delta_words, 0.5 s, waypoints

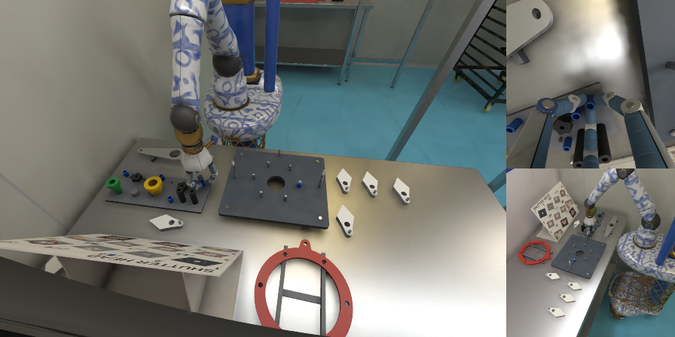R -175 590 491, 0 100 0, 49 0 -87, 14, tips 0 -16 146, 12 7 146, -13 8 146. Base. Camera 620, -1 73 68, 100 1 0

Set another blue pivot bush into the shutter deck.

R up 12 close 14t500512495i485492492m514492492 B500500500
